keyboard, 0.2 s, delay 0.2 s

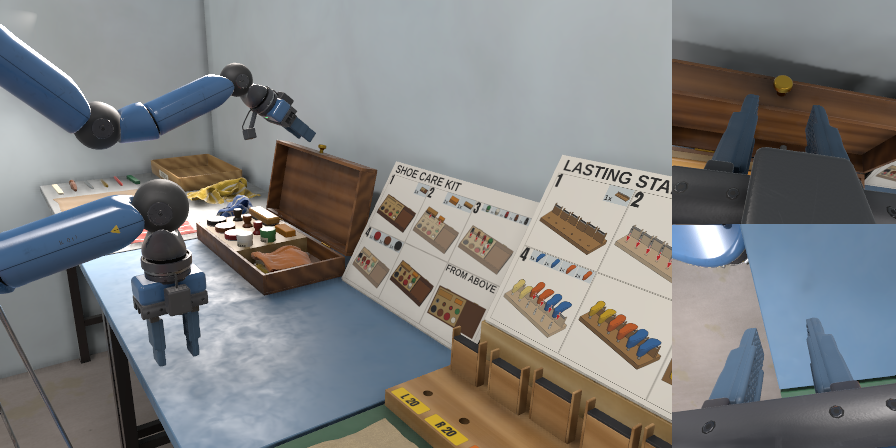R -240 448 767, 1 100 0, 84 0 55, 39. L -82 240 1464, 66 62 43, 53 2 -85, 44. Base. Camera 548, 0 31 95, 100 0 0

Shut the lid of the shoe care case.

L> d10 f8 w7 x3
